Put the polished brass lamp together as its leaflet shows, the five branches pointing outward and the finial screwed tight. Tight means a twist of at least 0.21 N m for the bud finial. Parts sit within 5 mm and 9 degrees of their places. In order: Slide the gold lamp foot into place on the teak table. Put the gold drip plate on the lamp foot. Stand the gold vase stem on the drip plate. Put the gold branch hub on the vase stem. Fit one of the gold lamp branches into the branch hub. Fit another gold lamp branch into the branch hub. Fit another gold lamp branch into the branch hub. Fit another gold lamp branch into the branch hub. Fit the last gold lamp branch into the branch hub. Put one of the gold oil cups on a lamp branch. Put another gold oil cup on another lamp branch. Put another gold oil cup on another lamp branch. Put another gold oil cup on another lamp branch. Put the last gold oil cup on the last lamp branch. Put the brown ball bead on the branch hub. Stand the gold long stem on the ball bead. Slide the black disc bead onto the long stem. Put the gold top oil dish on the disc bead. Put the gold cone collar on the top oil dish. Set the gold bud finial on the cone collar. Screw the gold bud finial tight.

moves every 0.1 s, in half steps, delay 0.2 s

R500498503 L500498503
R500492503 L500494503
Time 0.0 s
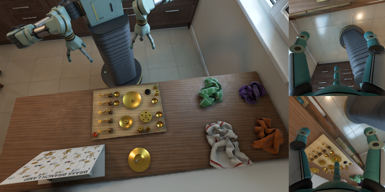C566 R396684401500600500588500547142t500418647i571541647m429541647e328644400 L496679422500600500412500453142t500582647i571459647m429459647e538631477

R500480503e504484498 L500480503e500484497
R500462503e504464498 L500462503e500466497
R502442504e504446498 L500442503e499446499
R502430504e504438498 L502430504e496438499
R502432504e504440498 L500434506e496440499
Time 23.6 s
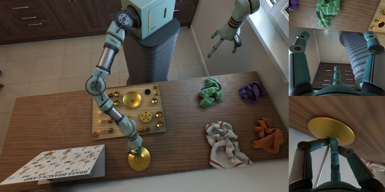C566 R490745254526579444595492532029t500472644i487496638m519482628e436660332 L602656388500600500425500434142t500582647i571459647m429459647e631609452

R511492502t500509496i490489487m503506501
Rt500510496m502506501
Ri491490489
Rt500508497i492491490
Rt500508497i493491491
hold
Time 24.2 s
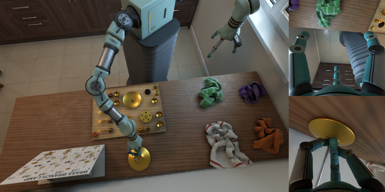C566 R490745254525579444595492531032t500475643i483495635m521480625e436660332 L602656388500600500425500434142t500582647i571459647m429459647e631609452

Rm500507504
hold
hold
Rm500507503
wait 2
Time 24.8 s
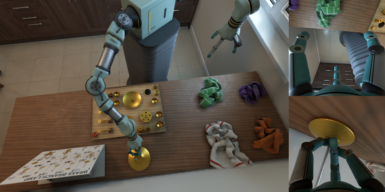C566 R490745254525579444595492531032t500474643i483495635m521480625e436660332 L602656388500600500425500434142t500582647i571459647m429459647e631609452

hold
hold
Rm499507504
Ri494491491
hold
Ri494492491
hold
Ri495492492
hold
hold
Ri495492493
hold
hold
Rm498506505
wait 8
Ri496493493
hold
Ri499495494m494508506
hold
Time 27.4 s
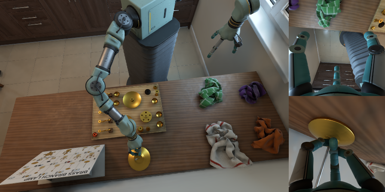C566 R490745254525579445595492531031t500476643i483495634m520480624e436660332 L602656388500600500425500434142t500582647i571459647m429459647e631609452

Rm494508506
Rt500505498i500494497
Rm494507508
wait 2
Ri499493496
hold
Rt500508497
Rt500509496
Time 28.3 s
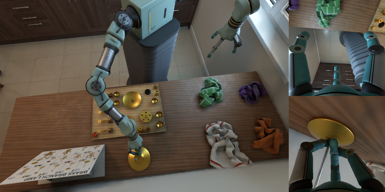C566 R490745255526579445595491531028t500477642i484496633m519482623e436660332 L602656388500600500425500434142t500582647i571459647m429459647e631609452

Rt500509497
hold
Rt500500501
Rt500464509i523507515m474519523
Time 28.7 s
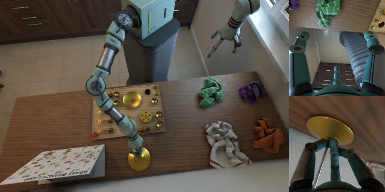C566 R492744254527579444594491532023t500485639i484496633m519482623e437660332 L603656388500600500425500434142t500582647i571459647m429459647e631609452

Rt500443507
hold
Rt500458502
Rt500486498i501498500
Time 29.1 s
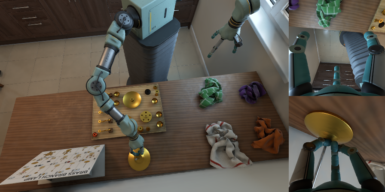C566 R492743255526578444594492533024t500453648i503506647m501493641e436659332 L603656389500600500425500434142t500582647i571459647m429459647e631608452

Rt500496499
Rt500501499m498503500
Rt500506500
Rt500511500i498499499
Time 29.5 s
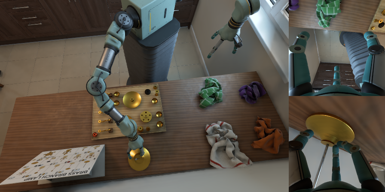C566 R492744253527579444594491532043t500427647i507504648m493500646e437660332 L602656388500600501425500434142t500582647i571459647m429459647e631609452

Rt500513500m498502500
Rt500512500m498502500
Rt500510500i498499499
Rt500507500m499502500
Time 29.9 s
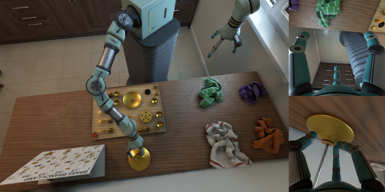C566 R492744254527579444594491532035t500440646i506504648m491502646e437660332 L602656388500600500425500434142t500582647i571459647m429459647e631608452

Rt500506500m499502501
Rt500505500m499502501
Rt500488500i505503500m500501501
Rt500494502
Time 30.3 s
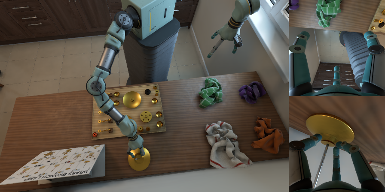C566 R492744254527579444594491532029t500450646i505503647m489505646e437660332 L602656388500600500425500434142t500582647i571459647m429459647e631608452

Rt500495502
Rt500497502
Rt500495501
Rt500493501
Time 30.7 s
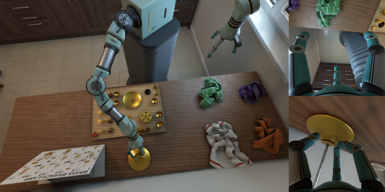C566 R492744254527579444594491532037t500443648i509505647m489505647e437660332 L602656388500600500425500434142t500582647i571459647m429459647e631608452

Rt500493500
Rt500493500
Rt500493500
Rt500493500
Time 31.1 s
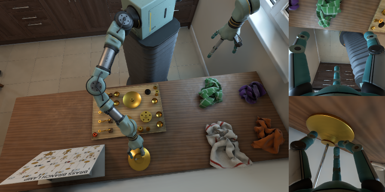C566 R492744254527579444594491532043t500434649i510506647m489505647e437660332 L602656388500600500425500434142t500582647i571459647m429459647e631608452

Rt500493499
Rt500492498
Rt500492498
Rt500493498
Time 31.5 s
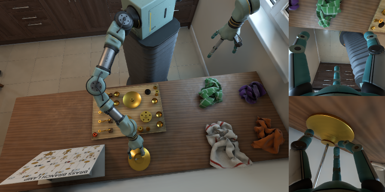C566 R492744254527579444594491532050t500425649i510506647m489505647e437660332 L602656388500600500425500434142t500582647i571459647m429459647e631608452

Rt500494498
R503494506502498504500t500495499
R508490510505496507500t500497499
R515484513508490510500
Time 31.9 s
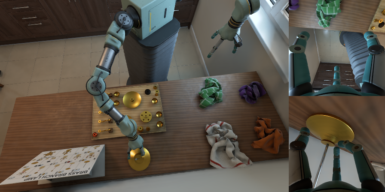C566 R492744254527579444594491532056t500416646i510506647m489505647e437660332 L602656388500600500425500434142t500582647i571459647m429459647e631608452

R521478516511486512500
R532472518514482518500
R544470523517480520500
R565474532513484515500
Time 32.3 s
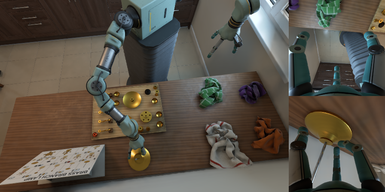C566 R494743255525582449593495537057t500414646i510506647m489505647e439657331 L602656388500600500425500434142t500582647i571459647m429459647e631608452

R584482535509490511500e557488482
R592490521e571500481
R588494496501498501500e584508482
R569498465
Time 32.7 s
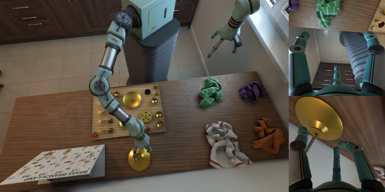C566 R504740260522588457589500545057t500414646i510506647m489505647e447654328 L602656388500600500425500434142t500582647i571459647m429459647e631609452

R551498444
R525504442
R502510450
R487516467
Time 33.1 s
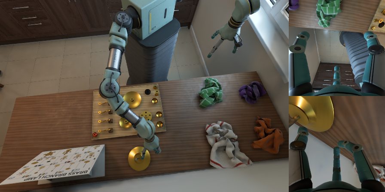C566 R515740254522588458589500545057t500414646i510506647m489505647e460657326 L603656388500600500425500434142t500582647i571459647m429459647e631609452

R482518481
R486518495
R490516502
hold
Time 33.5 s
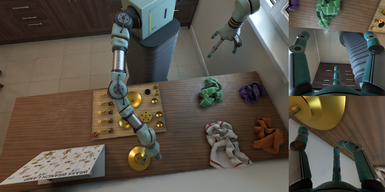C566 R514743248522588458589499545057t500414646i510506647m489505647e465661326 L602656388500600500425500434142t500582647i571459647m429459647e631609452

R499504504
hold
hold
hold
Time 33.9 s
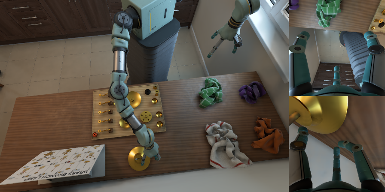C566 R513745248522588458589499545057t500414646i510506647m489505647e465663327 L602656388500600500425500434142t500582647i571459647m429459647e631609452

R498498509
R493502510500502503500
R491502516
R490500520
R487496523500500500500
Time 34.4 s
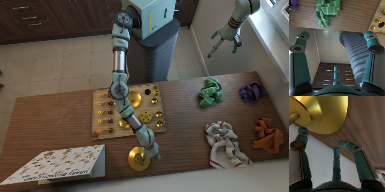C566 R513746248521588458589500545057t500414646i510506647m489505647e465663327 L602656388500600500425500434142t500582647i571459647m429459647e631609452

R488494525
R487496526t500497499
R484498529t500492496
R480500531t500488494
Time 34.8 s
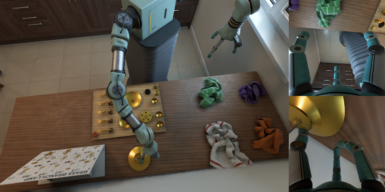C566 R512746250522588457589500546056t500415646i510506647m489505647e460661327 L603656388500600500425500434142t500582647i571459647m429459647e631609452

R477500531t500484491
R475500531t500484490
R472500528t500491494
R477498525t500497497
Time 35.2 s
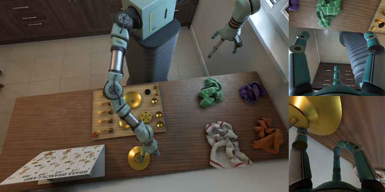C566 R511746254523588458588501548060t500409644i510506647m489505647e456660327 L603656388500600500425500434142t500582647i571459647m429459647e631608452

R480498522t500502500
R485500519t500505501
Rt500506503
Rt500506504
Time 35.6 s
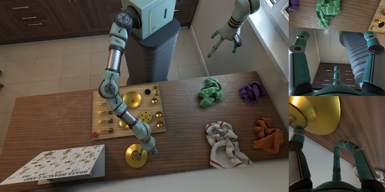C566 R508745256523588457588500548060t500410643i510506647m489505647e452659327 L602656388500600500425500434142t500582647i571459647m429459647e631609452

Rt500510506
Rt500510506
Rt500505503
Rt500492497
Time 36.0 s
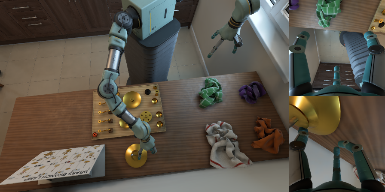C566 R508745257522588457588501547053t500419648i510506647m489505647e452659327 L603656388500600500425500434142t500582647i571459647m429459647e631609452

hold
Rt500497497
Rt500497497
R492500506t500497497
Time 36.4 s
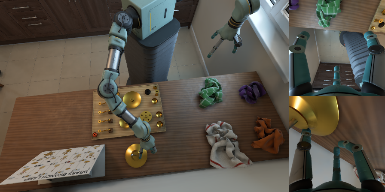C566 R508746257522588457589501547054t500418648i510506647m489505647e452659327 L603656388500600500425500434142t500582647i571459647m429459647e631609452

R496498504t500489494
R500496500t500481490
R505494494t500483492
R506490487500506500500t500488494
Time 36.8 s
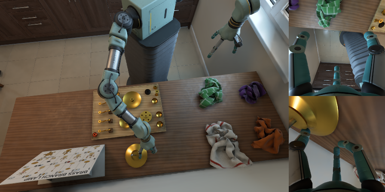C566 R509746257522588458588500547055t500417646i510506647m489505647e453659327 L602656388500600500425500434142t500582647i571459647m429459647e631609452

R505490483501510501500
R503492481501514501500t500497499
R503494479501518501500t500506504
R497496476501522501500t500509505
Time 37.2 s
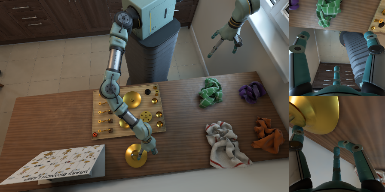C566 R509745255521588458590500544063t500405640i510506647m489505647e456659327 L602656388500600500425500434142t500582647i571459647m429459647e631609452

R496496475501526501500t500509505
R492496474500528500500t500504502
R493498478500524500500
R491498486500520500500
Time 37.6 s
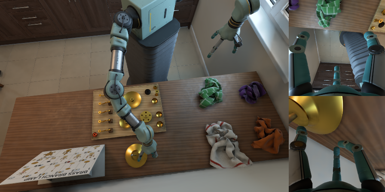C566 R509745250515589457595500533057t500413646i510506647m489505647e462661327 L602656388500600500425500434142t500582647i571459647m429459647e631609452

R491500495
R492500506499508501500
R494500513
R497498519
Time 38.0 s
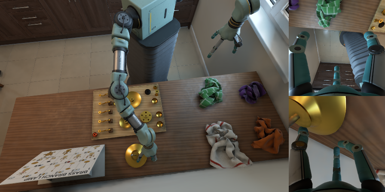C566 R507746247511589456597500523057t500414646i510506647m489505647e465662327 L602656388500600500425500434142t500582647i571459647m429459647e631609452

R495496520500500500500
R497496521t500497498
R494496524t500494496
R496498526t500490494
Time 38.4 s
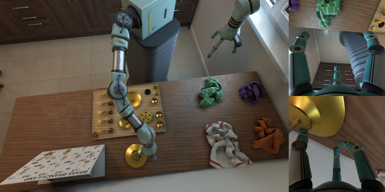C566 R507746249510589455597500523056t500415646i510506647m489505647e463661326 L602656388500600500425500434142t500582647i571459647m429459647e631609452

R493498526t500487493
Rt500490495
Rt500494497
Rt500495497
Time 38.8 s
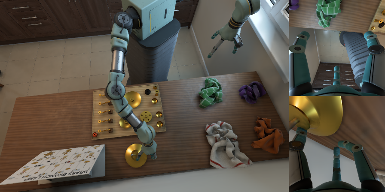C566 R508746251512589455597500526060t500410644i510506647m489505647e460660326 L603656388500600500425500434142t500582647i571459647m429459647e631609452

Rt500496498
Rt500497499
hold
Rt500498499
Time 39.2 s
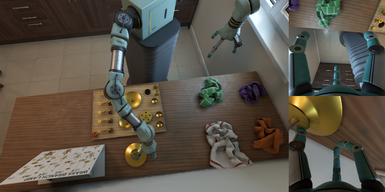C566 R507746251512589455597500525059t500411644i510506647m489505647e460660326 L602656388500600500425500434142t500582647i571459647m429459647e631608452

Rt500499499
Rt500497497
Rt500497497
Rt500496496
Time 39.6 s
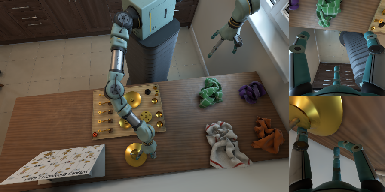C566 R507745251511589455597501525058t500413646i510506647m489505647e460660326 L603656388500600500425500434142t500582647i571459647m429459647e631609452

R495500514t500493496
R495500517t500491496
R494500522t500500501
R491500522t500505503
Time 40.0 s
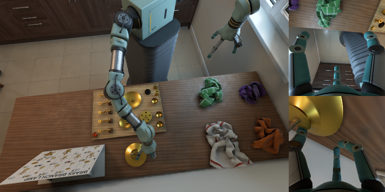C566 R507746251511589455597501525058t500412644i510506647m489505647e459660326 L603656388500600500425500434142t500582647i571459647m429459647e631609452

R493500520t500506504
Rt500506504
Rt500501501
Rt500497498
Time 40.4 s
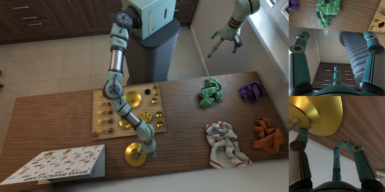C566 R507745252511588455597501526056t500415647i510506647m489505647e458659326 L602656388500600500425500434142t500582647i571459647m429459647e631609452

hold
Rt500497497
R496502513t500497497
R497500506t500494495
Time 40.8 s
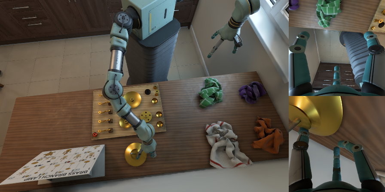C566 R507745252511588455597502526057t500414646i510506647m489505647e458659326 L603656388500600500425500434142t500582647i571459647m429459647e631609452

R500498500t500490494
R503494494t500492497
R505492491t500503503
R506488487t500510506
